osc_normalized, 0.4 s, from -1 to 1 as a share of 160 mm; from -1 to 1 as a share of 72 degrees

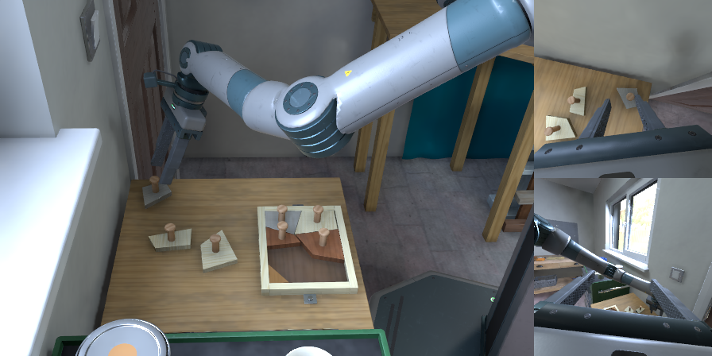R 422 -51 513, 15 99 -7, 98 -15 -8, 128. L 748 258 83, 29 26 -92, 68 -74 1, 56. Camera 247 1128 858, 23 -74 -63, -95 -31 3

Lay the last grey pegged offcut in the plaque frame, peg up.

[0.000, -0.005, 0.000, 0.000, 0.000, 0.000, -1.00, 0.079, -0.020, -0.013, 0.003, -0.001, 0.084, 0.12]
